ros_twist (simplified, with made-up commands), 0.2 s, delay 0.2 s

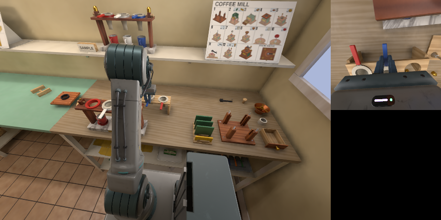R 120 -519 990, -1 0 -100, 100 -2 -1, 11. Base. Head -83 46. Camera -67 70 1532, 8 -69 -72, -99 -12 0

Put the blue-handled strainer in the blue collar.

twist: {linear: {x: 0.025, y: 0.031, z: 0.228}, angular: {x: -0.01, y: 0.02, z: 0.00}}
gripper: {position: 0.009}
cmd_vel: {linear: {x: 0.000, y: 0.000}, angular: {z: 0.00}}
head: {pan: 0.00, tilt: 0.00}
